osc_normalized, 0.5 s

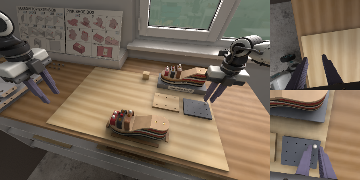R 574 -271 65, 0 0 -100, -6 -100 0, 18. L 387 399 151, 0 0 -100, 100 -6 0, 40. Base. Camera 150 15 480, 70 13 -70, 19 -98 0

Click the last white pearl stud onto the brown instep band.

[0.000, 0.001, -0.145, 0.000, 0.000, 0.000, 0.72, 0.000, 0.000, 0.000, 0.000, 0.000, 0.000, 0.38, 0.000, 0.000, 0.000]
